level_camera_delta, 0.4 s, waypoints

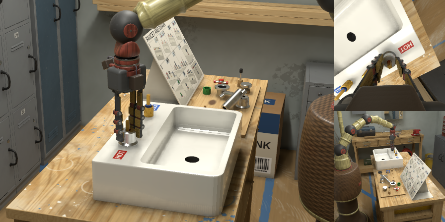R -93 595 1336, 0 100 -1, -71 0 -70, 40. Base. Camera 1606, 1 37 93, 100 -2 0

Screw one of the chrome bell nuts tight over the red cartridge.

R500500500501602499492 B500500500
